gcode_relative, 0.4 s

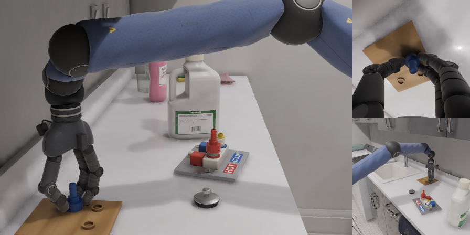R 987 -20 34, 0 1 -100, -29 -96 -1, 27, tips 0 -25 176, 15 25 178, -15 25 178. Base. Camera 506 693 469, 31 -90 -29, -94 -33 0

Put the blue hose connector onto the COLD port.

G91 G1 X-18.3 Y-15.8 Z33.1 A2.0 B-12.7 C0.5 S12.4
